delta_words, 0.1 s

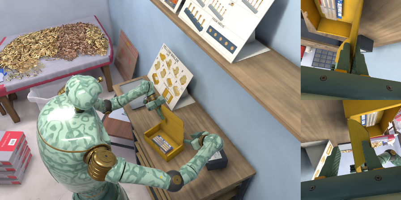R 168 1192 865, -48 64 60, -78 0 -62, 42. L 29 1197 1033, 46 65 -60, 79 1 61, 6. Base. Camera 1346, -3 71 70, 100 4 0

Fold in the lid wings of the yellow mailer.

R left 23 down 1 away 20 tipaway 0 close 4 L right 1 down 1 tipaway 0 close 6 B500500500
